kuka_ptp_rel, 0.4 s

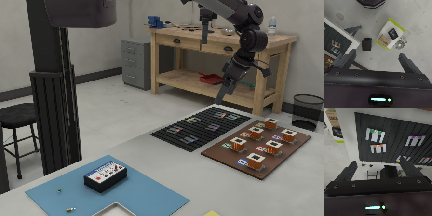R joints 90 2 -135 41 -69 52 -27, 556 -113 878, -35 14 -93, -38 -92 0, 110. L joints 117 31 -116 103 -73 20 160, 479 132 1033, 0 0 -100, 0 100 0, 110. Torso joints 770. Camera 476 -1151 1221, -12 93 -36, 99 13 1

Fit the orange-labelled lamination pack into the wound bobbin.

R: PTP_REL {A1 0.32, A2 1.16, A3 1.23, A4 1.72, A5 -0.21, A6 -1.46, A7 0.24}
L: PTP_REL {A1 0.05, A2 0.17, A3 0.12, A4 0.42, A5 -0.06, A6 -0.08, A7 0.25}
